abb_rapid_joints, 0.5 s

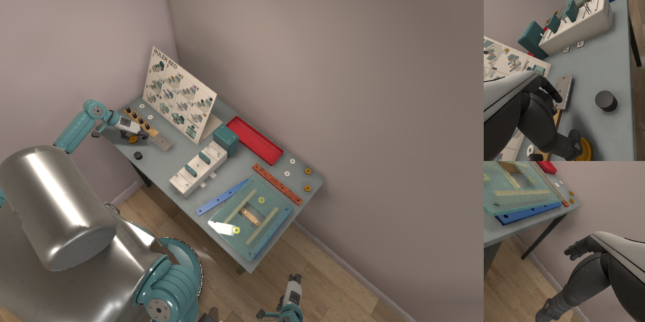R joints -40 27 55 115 69 -65 -31, 224 -535 73, 0 0 -100, 100 0 0, 96, tips 15 -12 123, 21 106 124, 4 106 125. L joints 18 36 -2 94 66 -82 -53, 452 316 58, 0 1 -100, -52 86 1, 34, tips 15 -12 114, 15 -79 111, 6 -43 74. Torso joints 344. Base. Camera 111 -334 1120, 41 16 -90, 49 -87 7
T_ROB_R: MoveAbsJ [-39.5,27.1,54.7,114.7,68.8,-65.0,-31.2], vmax, fine, tool0;
T_ROB_R: g_MoveTo 96.0;
T_ROB_R: Set_thumb [15.0,-12.0,123.1];
T_ROB_R: Set_index [21.2,105.6,124.3];
T_ROB_R: Set_middle [4.0,106.3,125.3];
T_ROB_L: MoveAbsJ [17.7,35.5,-2.1,94.2,65.7,-82.0,-53.1], vmax, fine, tool0;
T_ROB_L: g_MoveTo 34.3;
T_ROB_L: Set_thumb [15.4,-12.0,113.6];
T_ROB_L: Set_index [15.5,-79.3,110.5];
T_ROB_L: Set_middle [5.9,-43.3,74.3];
Set_torso [344.0];
Set_base [0.0,0.0,0.0];

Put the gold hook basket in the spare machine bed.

T_ROB_R: MoveAbsJ [-39.5,27.1,54.7,114.7,68.8,-64.9,-31.2], vmax, fine, tool0;
T_ROB_L: MoveAbsJ [25.7,37.6,-5.4,75.1,73.0,-85.7,-76.4], vmax, fine, tool0;
T_ROB_L: g_MoveTo 33.6;
T_ROB_L: Set_thumb [15.5,-13.1,109.5];
T_ROB_L: Set_index [14.9,-80.8,110.0];
T_ROB_L: Set_middle [6.0,-43.3,74.3];
Set_base [0.0,0.2,0.0];
